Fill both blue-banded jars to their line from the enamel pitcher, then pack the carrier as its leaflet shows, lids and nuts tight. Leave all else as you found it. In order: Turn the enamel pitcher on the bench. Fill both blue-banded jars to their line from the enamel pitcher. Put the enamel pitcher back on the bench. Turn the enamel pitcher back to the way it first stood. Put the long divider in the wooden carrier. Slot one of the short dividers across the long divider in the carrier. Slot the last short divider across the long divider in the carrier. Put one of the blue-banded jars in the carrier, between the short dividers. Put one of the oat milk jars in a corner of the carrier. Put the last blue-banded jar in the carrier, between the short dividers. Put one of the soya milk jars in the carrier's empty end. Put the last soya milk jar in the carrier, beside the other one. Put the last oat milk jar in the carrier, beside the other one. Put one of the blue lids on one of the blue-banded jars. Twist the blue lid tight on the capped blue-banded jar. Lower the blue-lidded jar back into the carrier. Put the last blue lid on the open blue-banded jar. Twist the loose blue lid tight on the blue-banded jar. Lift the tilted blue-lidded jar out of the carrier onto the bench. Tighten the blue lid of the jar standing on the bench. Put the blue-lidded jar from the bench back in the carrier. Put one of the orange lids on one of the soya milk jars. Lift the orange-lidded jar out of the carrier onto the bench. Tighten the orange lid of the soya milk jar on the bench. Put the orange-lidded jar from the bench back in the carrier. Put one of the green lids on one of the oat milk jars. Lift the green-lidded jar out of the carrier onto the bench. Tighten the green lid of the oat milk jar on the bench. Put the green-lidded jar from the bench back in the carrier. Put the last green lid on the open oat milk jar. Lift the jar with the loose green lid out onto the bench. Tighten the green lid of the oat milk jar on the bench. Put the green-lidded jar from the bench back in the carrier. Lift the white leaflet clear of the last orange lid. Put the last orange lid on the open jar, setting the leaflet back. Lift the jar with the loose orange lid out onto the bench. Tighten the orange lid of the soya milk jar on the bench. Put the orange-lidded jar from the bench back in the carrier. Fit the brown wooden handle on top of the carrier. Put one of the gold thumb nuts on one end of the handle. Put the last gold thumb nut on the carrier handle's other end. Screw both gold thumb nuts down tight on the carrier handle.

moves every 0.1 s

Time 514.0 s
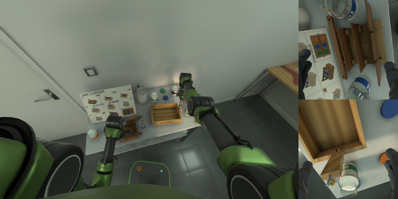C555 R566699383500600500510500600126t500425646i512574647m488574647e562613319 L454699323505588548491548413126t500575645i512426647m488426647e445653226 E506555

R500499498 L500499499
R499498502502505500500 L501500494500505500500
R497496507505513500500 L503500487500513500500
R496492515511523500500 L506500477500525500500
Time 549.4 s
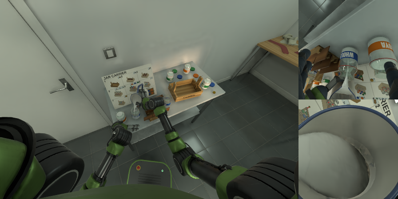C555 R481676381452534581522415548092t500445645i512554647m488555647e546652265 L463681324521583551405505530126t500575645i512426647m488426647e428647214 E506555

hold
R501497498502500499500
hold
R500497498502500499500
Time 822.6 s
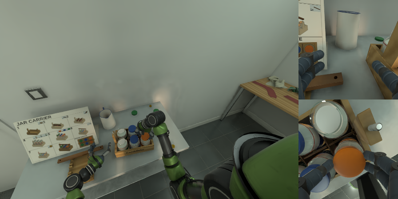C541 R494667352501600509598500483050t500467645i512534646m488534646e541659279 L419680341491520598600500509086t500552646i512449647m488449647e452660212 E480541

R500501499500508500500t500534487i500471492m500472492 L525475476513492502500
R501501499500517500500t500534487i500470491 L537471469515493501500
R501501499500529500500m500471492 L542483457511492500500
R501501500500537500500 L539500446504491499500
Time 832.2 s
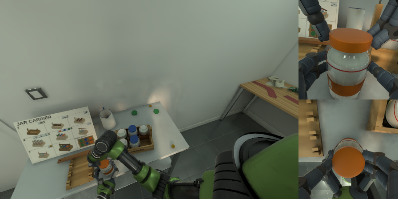C540 R435670311496600508591500540051t500465646i512533647m488533647e520655277 L436684310467521592594500534063t500539645i512459646m488459647e458645173 E480541

Rt500532488i500477493m500477493
Rt500536485i500473491m500473491
R501499500500499501500t500536485i500471491m500471491
R501499500500504501500t500535486
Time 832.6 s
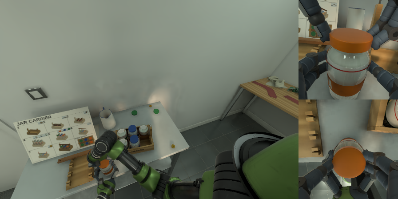C540 R435670311497600508591500540048t500468645i512532646m488533646e520655277 L436684310467520592594500534063t500539645i512459646m488459647e458645173 E480541

R501499500500512501500
R501499499500520501500
R501499499500523501500
R501499499500525501500
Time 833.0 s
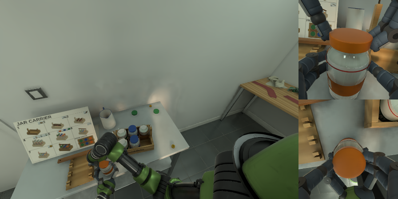C540 R435670311498600508597500524048t500468645i512532646m488533646e521655275 L436684310468520592594500533063t500539645i512459646m488459647e458646173 E480541

R500499500500526501500
R500499500500526501500 Lt500465490i500532493m500531493
R500500500500527501500
R501500498500523501500t500518495i500486497m500484497
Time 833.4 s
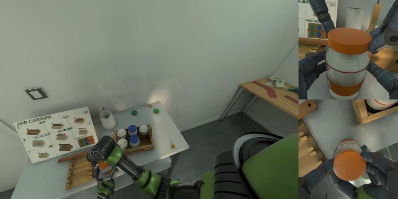C540 R435670312501600509600500496046t500468645i512529646m488534646e521656274 L436684310468520593595500532063t500538644i512458647m488458647e459645173 E480541

Rt500499500i500503501m500499500
R500500497500507501500t500497500i500505501m500501500
Rt500496500i500506500m500501500
Rt500497500i500505500m500503500
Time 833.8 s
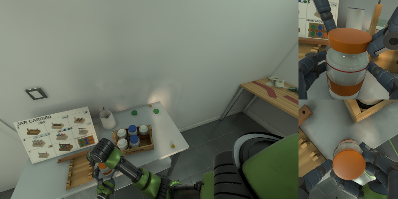C540 R435670312501600509599500483053t500464645i512533647m488536647e521656273 L436684310468520592594500533063t500538644i512458647m488458647e458645173 E480541

Rt500496500i500506500m500504500
Rt500496501m500502500
hold
R501499500500491500500i500501500
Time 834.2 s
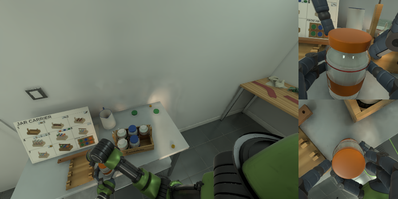C540 R435670311501600509598501483062t500460645i512539647m488539647e521656273 L436684310467521592594500534063t500538644i512458647m488458647e458645173 E480541

R501498499500475500500
R502498499500461500500
R502498499500453500500
R501499500500460500500t500508500i500492500m500492500
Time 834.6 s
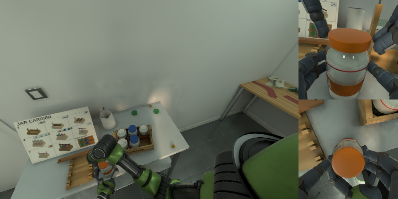C540 R435670311498600509598500520062t500460646i512539647m488539647e521655275 L436684310467521592594500534063t500538644i512458647m488458647e458645173 E480541

R501499500500475500500t500512500i500488500m500488500
Rt500512500i500488500m500488500
Rt500501500i500496500m500499500
Rt500514496i500491498m500491498
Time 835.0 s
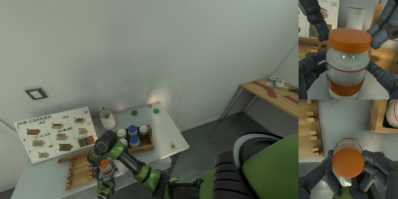C540 R435670311496600508591500540051t500464646i512532647m488533647e520655277 L436684310467521592594500534063t500538644i512458647m488458647e458645173 E480541

Rt500528490i500481494m500481494
Rt500538485i500473491m500473491
Rt500536486m500473491
hold
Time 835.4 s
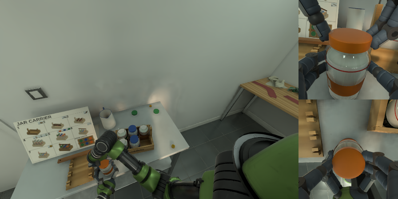C540 R435670311497600508592500540048t500466645i512531647m488532646e520655277 L436684310467520592594500534063t500539644i512458647m488458647e458645173 E480541

R501498499500499501500m500472492
R501499499500504501500
R501499499500512501500
R501500499500519500500
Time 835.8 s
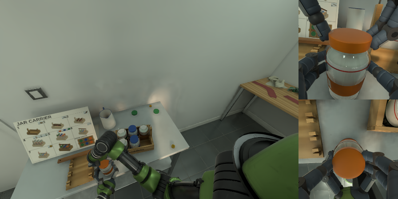C541 R435670311497600508593500536048t500467645i512531647m488533646e520655276 L436684310467520592594500534063t500538644i512458647m488458647e458645173 E480541

R501500499500523500500
R501500499500525500500
R500499499500526501500
R500500499500522501500t500533487i500476492m500469490
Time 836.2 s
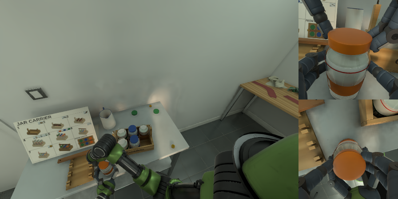C540 R435670312500600509599499511047t500468644i512529646m488535647e521655275 L436684310469520593595500532063t500538644i512458647m488458647e459645173 E480541

hold
R500500497500507501500i500480494m500467490
R500500497
hold
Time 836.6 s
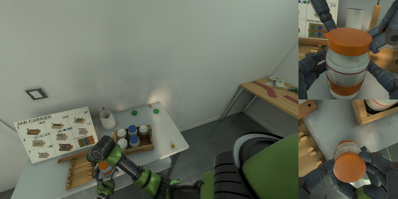C540 R435670312501600509600499500045t500469644i512527645m488535646e521655274 L436684309468520593595500533063t500538644i512458647m488458647e459645173 E480541

L500501502499498500500
hold
hold
Lt500467491i500533492m500532492
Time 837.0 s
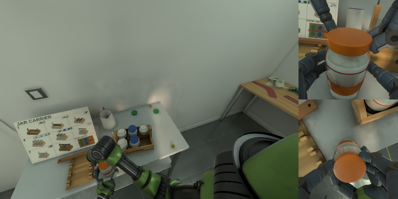C540 R435670312501600509600499500045t500469644i512527645m488535646e521655274 L436683309468520592594500533063t500538644i512458647m488458647e458645173 E480541

R500500497499501501500
R500499498499499501500
R500499498500498501500t500516496i500490498m500482497 Lt500483498i500517498m500517498
Rt500501500i500499500m500499500 Lt500499500i500500501m500500501
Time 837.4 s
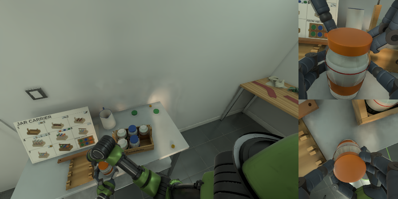C540 R435670312500600509600499502045t500469644i512527645m488535647e521655275 L436683309468520592594500533063t500538644i512457646m488458647e458645173 E480541

R500499498500500501500t500499500i500501500m500501500 Lt500501500i500499500m500499500
Rt500498500i500502500m500503500 Lt500503500i500498500m500498500
Rt500498500i500503500m500503500 Lt500503500i500497500m500497500
Rt500495500i500509500m500505500 Lt500510500i500493500m500493499
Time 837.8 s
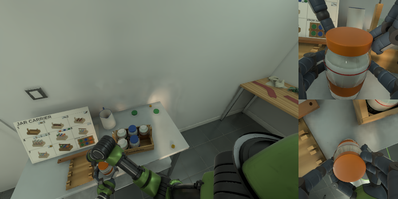C540 R435670312500600509600500502051t500466644i512530646m488538647e521655274 L436684310467521592594500534070t500541644i512454647m488455648e458645173 E480541

Rt500494501i500511501m500503500 L501499500t500509501i500494500
Rt500494501i500510500m500500499 Li500498500m500498499
R501499499t500497501i500505500m500498500 Li500501500
Rt500499500i500501500
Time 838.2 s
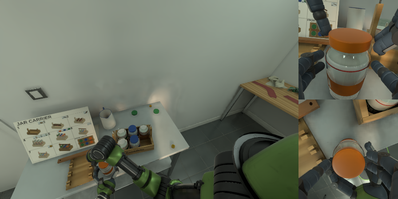C540 R435670312500600509600500502064t500459645i512541646m488540646e521656274 L436684310467521592594500534083t500550645i512450647m488450647e457645173 E480541

Rt500509500i500490500m500492500 L503498494t500502500i500499500m500499500
Rt500512500i500488500m500488500 L506496485
Rt500512500i500488500m500488500 L510494474
Rt500501500i500497500m500499500 L513492465m500499500
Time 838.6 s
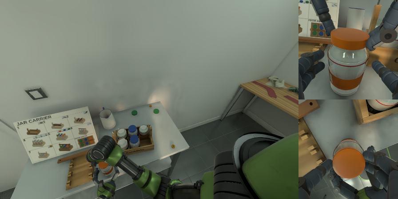C541 R435670311500600509600500502052t500465646i512533647m488534647e521656274 L437683306467521592594500534085t500552645i512449647m488450647e457643169 E480541

Rt500513497i500491498m500490498 L514492463
Rt500527491i500481495m500480495 L513492466
Rt500537485i500473492m500472491 L509494475
Rt500535486 L505496486
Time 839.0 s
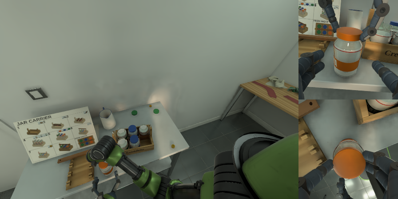C540 R435670312500600509600500502049t500467645i512533646m488534647e521656274 L442680295467521592594500534085t500552645i512449647m488449647e452635159 E480541

Rt500534487i500472492m500470491
hold
hold
hold
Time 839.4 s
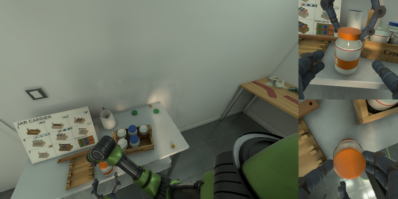C540 R435670311500600509600500502048t500468644i512533646m488534647e521656274 L442680293467521592594500534085t500552645i512449647m488449647e451634157 E480541

hold
R501489499
R502477500500500501500
R507465506498498503500
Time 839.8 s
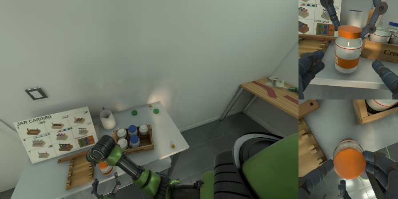C540 R435668311500600509600500502048t500468644i512533646m488534647e520655275 L442680294467521592594500534085t500552645i512449647m488449647e451634157 E480541

R516456512496497505500
R529451520494495506500
R540446525493495506500
R551447528493496505500
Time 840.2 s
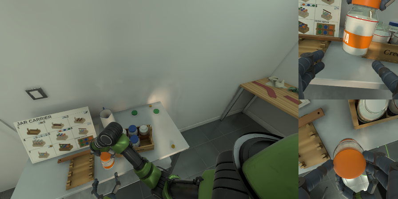C540 R442652317493600503600507506048t500468644i512533646m488534647e519654281 L442680294467521592594500534085t500552645i512449647m488449647e451634157 E480541

R557450529495499503500
R559456533498503502500
R560462538500507501500 L501500499
R560470543502511500500
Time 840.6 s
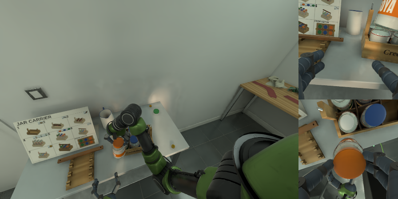C541 R461637328489599500599511504048t500468644i512533646m488534647e521652290 L442680293467521592594500534085t500552645i512449647m488449647e451634157 E480541

R561478546504513499500
R555488542505513497500
R538495528
hold
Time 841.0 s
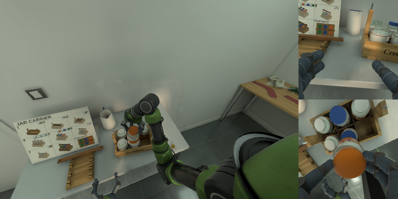C541 R479632342491599505599510491048t500468644i512533646m488534647e526650297 L442680293467521592594500534085t500552645i512449647m488449647e451634157 E480541

hold
R500498499
hold
hold
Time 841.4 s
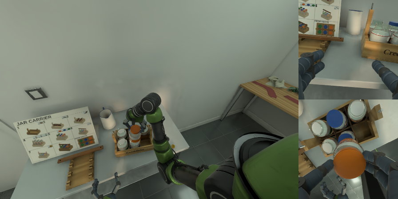C541 R481632343492599506599509490048t500468644i512533646m488534647e527650298 L442680293467521592594500534085t500552645i512449647m488449647e451634157 E480541

hold
hold
L501499499
R501499499 L501497499
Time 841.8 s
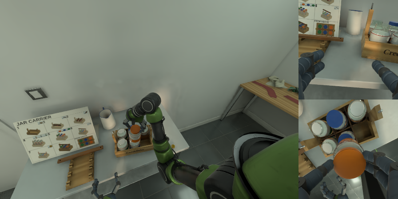C541 R480632343492599506599509490048t500468644i512533646m488534647e527650298 L442680293467521592594500534085t500552645i512449647m488449647e451634157 E480541

Re503497495 L501493499e501494500
Re505493491 L500488499e502488500
Re508489487 L500483499e503483501
Re509488485 L501480499e501480501
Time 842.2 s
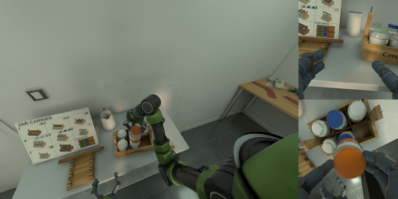C541 R481635343492599506599509490048t500468644i512533646m488534647e528652295 L442680293467521592594500534085t500552645i512449647m488449647e451634157 E480541

Re510486483 L501478499e500478500
Re510485483 L501476499e500477500
Re510484483 L501476499e500476500
Re509485485 L501477499e501478500
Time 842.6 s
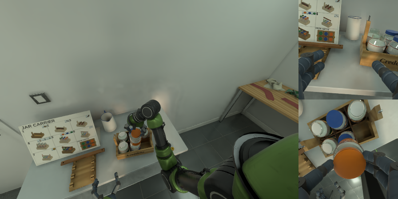C541 R481643344492599506599509490048t500468644i512533646m488534647e532654290 L442680293467521592594500534085t500552645i512449647m488449647e451634157 E480541

Re508486487 L501480499e501480500
R501497498e506488490 L500484499e501484500
Re504492492 L500489499e500489500
Rt500533488i500471491m500469490 L500494499
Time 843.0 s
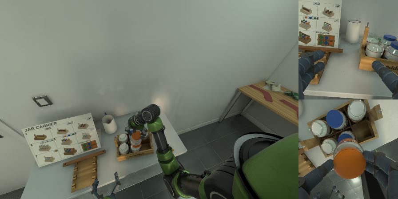C540 R481649343492599506599509490048t500468644i512533646m488534647e534656286 L442680293467521592594500534085t500552645i512449647m488449647e451634157 E480541

R500498499
hold
L501499499
hold
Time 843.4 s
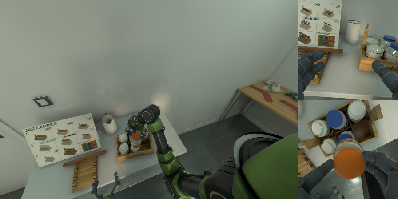C541 R480650343492599506599509490048t500468644i512533646m488534647e534656286 L442680293467521592594500534085t500552645i512449647m488449647e451634157 E480541

hold
R508499505500506499500
R517500511500512496500
R530501520500521494500
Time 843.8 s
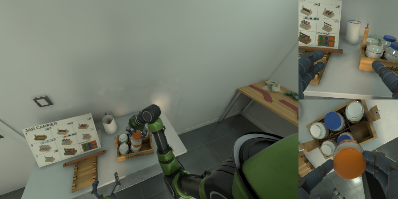C541 R483650345494600506599507485048t500468644i512533646m488534647e534656286 L442680293467521592594500534085t500552645i512449647m488449647e451634157 E480541

R537504524499526492500
R532512520499523493500
R522522513499517495500
R510529505
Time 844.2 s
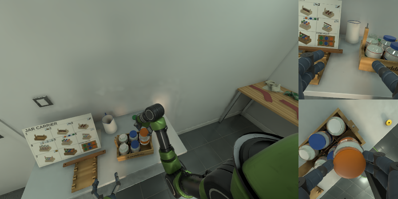C541 R493654352503600505591499460048t500468644i512533646m488534647e536657285 L442680293467521592594500534085t500552645i512449647m488449647e450634157 E480541

R504531501
R501529498
R500524498
R500515498
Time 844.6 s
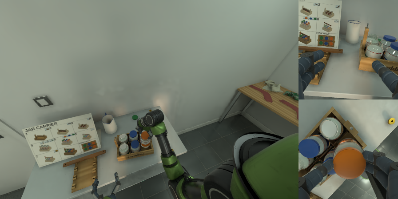C541 R494665353504600505590498457048t500468644i512533646m488534647e540658279 L442680293467521592594500534085t500552645i512449647m488449647e451634157 E480541

hold
hold
hold
R500498499
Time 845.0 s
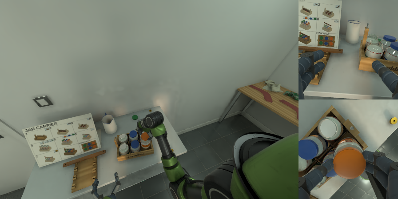C541 R494667353504600505590499457048t500468644i512533646m488534647e540659278 L442680293467521592594500534085t500552645i512449647m488449647e450634157 E480541

hold
hold
hold
hold
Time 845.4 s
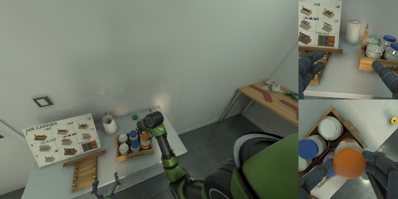C541 R494667353504600505590499457048t500468644i512533646m488534647e540659278 L442680293467521592594500534085t500552645i512449647m488449647e450634157 E480541

hold
R501504499
R501510500501500499500
R501515500
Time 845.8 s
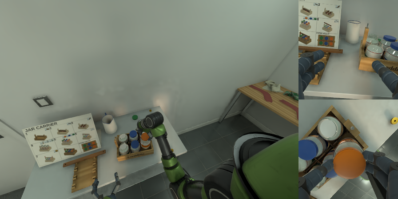C541 R494669353504600505590498457048t500468644i512533646m488534647e540659277 L442680293467521592594500534085t500552645i512449647m488449647e451634157 E480541

R500515499
hold
R500504499
hold
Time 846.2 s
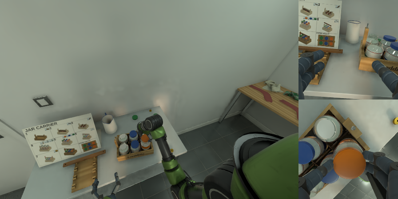C541 R494673353505600506590498457048t500468644i512533646m488534647e541659275 L442680293467521592594500534085t500552645i512449647m488449647e450634157 E480541

hold
hold
hold
hold
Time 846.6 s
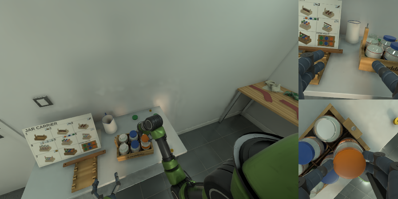C541 R494673353505600506590498457048t500468644i512533646m488534647e541659275 L442680293467521592594500534085t500552645i512449647m488449647e450634157 E480541

R500508499
R500518499
R501527499
R501528499
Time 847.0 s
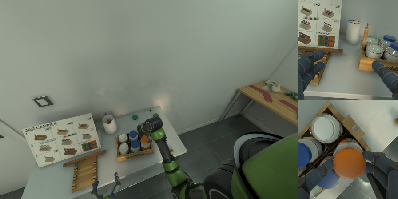C541 R494679353505600506590498457048t500468644i512533646m488534647e543660273 L442680293467521592594500534085t500552645i512449647m488449647e451634157 E480541

R501523499
R500518499t500525493i500478494m500476493
R500509499t500509499i500492499m500491499
Rt500499500i500501500m500501500
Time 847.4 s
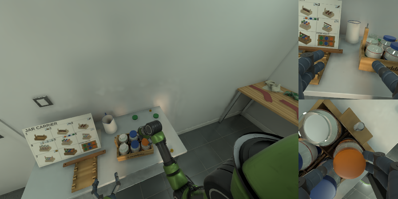C540 R494686353505600506590498457049t500467645i512533646m488534647e544660270 L442680293467521592594500534085t500552645i512449647m488449647e450634157 E480541

R501501499t500498500i500502500m500502500
Rt500497500i500503500m500503500
Rt500497500i500504500m500504500
Rt500494500i500506500m500505500
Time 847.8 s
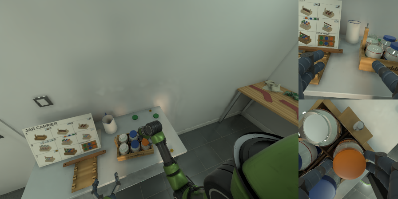C540 R494686353505600506590498457056t500464645i512536647m488537647e544660270 L442680293467521592594500534085t500552645i512449647m488449647e451634157 E480541

Ri500504500m500503500
hold
hold
R500498499t500499501
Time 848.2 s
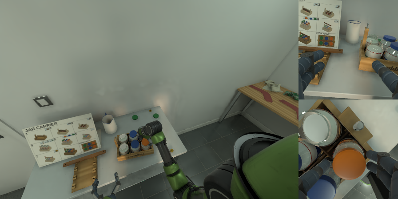C540 R494686353505600506590498457064t500459645i512540647m488540647e544660270 L442680294467521592594500534085t500552645i512449647m488449647e450634157 E480541

R500492500
R500485500
R500480500
R500479499
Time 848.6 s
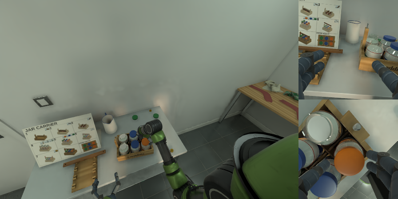C540 R494682353505600506590498457065t500458646i512540647m488540647e543660271 L442680293467521592594500534085t500552645i512449647m488449647e450634157 E480541

R500485499
hold
hold
hold
